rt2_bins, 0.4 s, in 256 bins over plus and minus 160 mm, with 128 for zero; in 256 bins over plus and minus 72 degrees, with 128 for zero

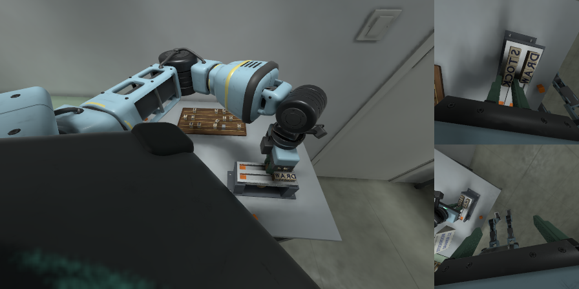R 402 -158 394, 0 0 -100, 0 -100 0, 110. L 437 125 100, 0 0 -100, -70 -72 0, 22. Base. Head 50 51. Camera 172 58 479, 41 48 -78, 76 -65 0

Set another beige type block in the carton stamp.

0 128 128 128 128 128 128 0 127 134 146 128 128 128 204 128 128 128 128 128
